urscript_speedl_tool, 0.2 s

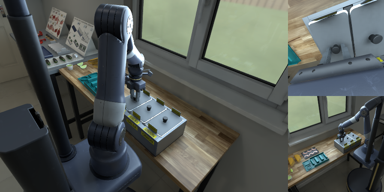R -18 577 775, 1 100 -1, 69 -1 -73, 34. Base. Camera 1565, 3 59 81, 100 -6 0

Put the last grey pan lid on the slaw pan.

speedl(in_tool([0.002, 0.002, 0.004, 0.00, 0.00, 0.00]), a=5)
rq_move(162)
set_base([0.000, 0.000, 0.00])
